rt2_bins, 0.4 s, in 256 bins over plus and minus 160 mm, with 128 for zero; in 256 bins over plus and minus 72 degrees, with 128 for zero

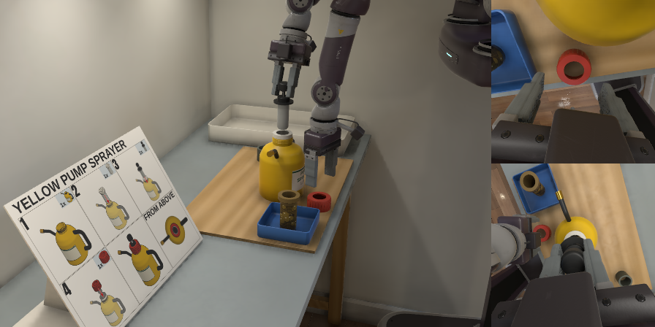R 549 103 293, 13 32 -94, 94 -35 1, 29. L 444 171 98, 0 0 -100, -53 -85 0, 77. Camera 452 1504 694, 12 -91 -39, -99 -14 0

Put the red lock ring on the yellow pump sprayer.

0 128 129 127 128 128 129 209 128 128 110 128 129 127 47
